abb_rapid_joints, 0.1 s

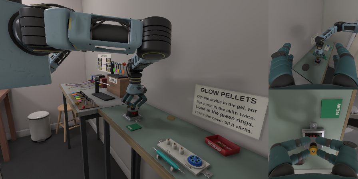R joints 88 49 -105 104 -96 74 72, 461 -198 59, 1 0 -100, -96 28 -1, 9, tips 19 -13 108, 19 13 107, -19 16 108, -19 -16 108. L joints 26 37 -2 124 -76 67 -122, 442 92 381, 25 -96 -13, -97 -25 -4, 112, tips 19 66 131, 19 -66 131, -19 -66 131, -19 66 131. Torso joints 739. Base. Camera -57 -646 316, 73 64 -22, 66 -75 2
T_ROB_R: MoveAbsJ [88.2,49.0,-104.9,104.1,-95.5,74.1,72.3], vmax, fine, tool0;
T_ROB_R: g_MoveTo 9.5;
T_ROB_R: Set_thumb [18.6,-13.2,107.5];
T_ROB_R: Set_index [18.6,12.5,106.5];
T_ROB_R: Set_middle [-18.6,15.7,107.8];
T_ROB_R: Set_ring [-18.6,-15.6,108.0];
T_ROB_L: MoveAbsJ [26.2,36.8,-2.2,123.7,-76.3,67.1,-121.6], vmax, fine, tool0;
T_ROB_L: g_MoveTo 111.7;
T_ROB_L: Set_thumb [18.6,66.1,131.0];
T_ROB_L: Set_index [18.6,-66.2,131.0];
T_ROB_L: Set_middle [-18.6,-66.2,131.0];
T_ROB_L: Set_ring [-18.6,66.2,131.0];
Set_torso [738.9];
Set_base [0.0,0.0,0.0];

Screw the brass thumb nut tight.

T_ROB_R: MoveAbsJ [87.2,48.9,-104.2,105.8,-96.6,75.1,107.9], vmax, fine, tool0;
T_ROB_R: g_MoveTo 9.4;
T_ROB_R: Set_thumb [18.6,-13.7,107.6];
T_ROB_R: Set_index [18.6,13.1,106.1];
T_ROB_R: Set_middle [-18.6,12.7,106.9];
T_ROB_R: Set_ring [-18.6,-12.8,106.9];
T_ROB_L: MoveAbsJ [26.1,36.8,-2.2,123.6,-76.4,67.0,-121.8], vmax, fine, tool0;
Set_base [0.1,-0.1,0.0];
